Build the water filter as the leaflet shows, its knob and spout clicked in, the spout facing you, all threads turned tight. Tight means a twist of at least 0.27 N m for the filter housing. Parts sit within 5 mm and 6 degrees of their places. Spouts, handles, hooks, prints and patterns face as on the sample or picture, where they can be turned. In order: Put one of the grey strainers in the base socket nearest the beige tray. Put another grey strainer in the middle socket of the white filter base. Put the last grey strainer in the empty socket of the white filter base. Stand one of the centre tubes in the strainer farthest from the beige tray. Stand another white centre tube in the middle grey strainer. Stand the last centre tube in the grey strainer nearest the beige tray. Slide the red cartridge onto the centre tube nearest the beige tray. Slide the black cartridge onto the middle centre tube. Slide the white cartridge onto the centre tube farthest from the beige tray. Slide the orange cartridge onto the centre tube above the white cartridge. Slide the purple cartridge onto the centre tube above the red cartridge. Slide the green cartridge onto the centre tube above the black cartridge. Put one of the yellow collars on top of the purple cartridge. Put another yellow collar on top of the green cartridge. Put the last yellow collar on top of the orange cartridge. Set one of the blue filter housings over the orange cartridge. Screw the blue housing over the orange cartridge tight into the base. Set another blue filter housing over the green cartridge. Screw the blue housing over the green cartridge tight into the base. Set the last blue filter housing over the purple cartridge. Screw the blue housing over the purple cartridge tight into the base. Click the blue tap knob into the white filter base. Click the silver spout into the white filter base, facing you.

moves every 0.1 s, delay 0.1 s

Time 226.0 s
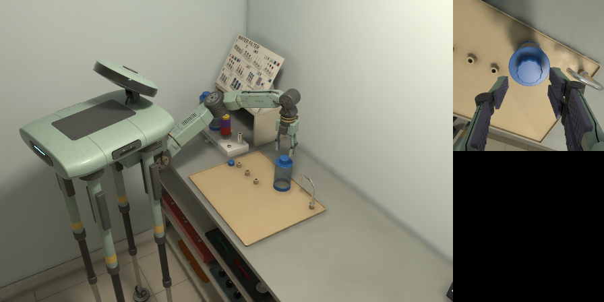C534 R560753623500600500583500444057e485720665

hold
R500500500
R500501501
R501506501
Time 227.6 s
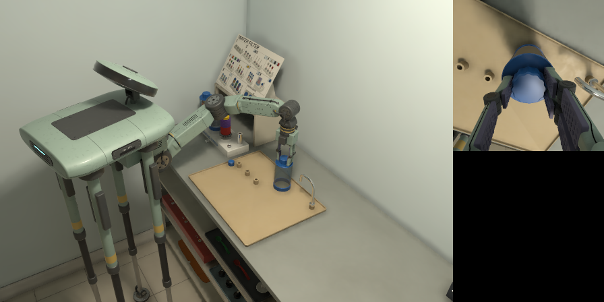C534 R561766623500600500583500444042e486726669

R496484505500497500500
R488479514500494500500
R478479522500490500500e477485518
R467479529500486500500e467483526
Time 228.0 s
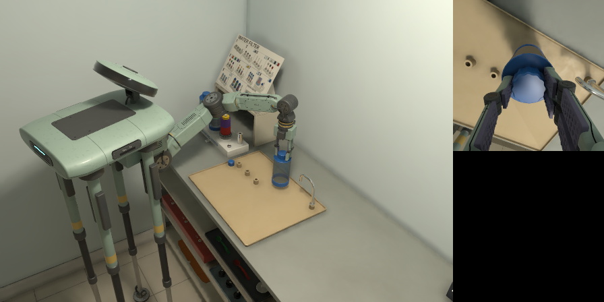C534 R556759629500600500587500451042e481722673

R459479530500484500500e465490530
R455478529500483501500e465497531
R453478528500482501500e462494528
R451478526500482500500e456489525
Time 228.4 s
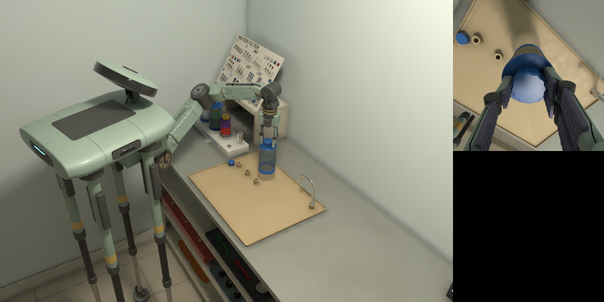C534 R538750641501600500596499473042e465718685

R450478524500483499500e452487521
R450479523500483499500e450488518
R450479523501483498500e447490516
R451479525501483497500e445492513
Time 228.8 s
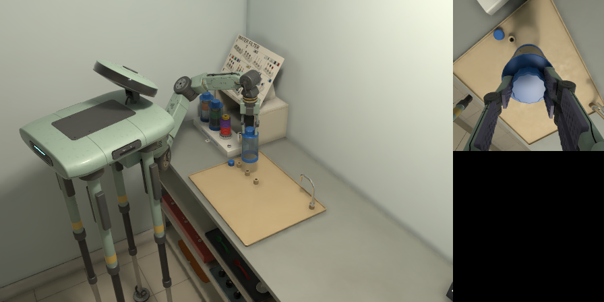C534 R515740652505600502600495500042e444714694

R452479528501483496500e445495511
R455479532501483496500e446497508
R459478536502483497500e450498505
R467478542502482497500e457499501
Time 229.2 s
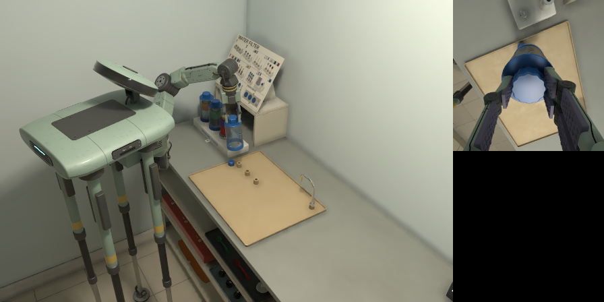C534 R499733663510599505597490521042e421712697

R475477547502481496500e464499499
R486478550502481496500e475498497
R496478552503481496500e485495495
R505481551503481496500e496493494
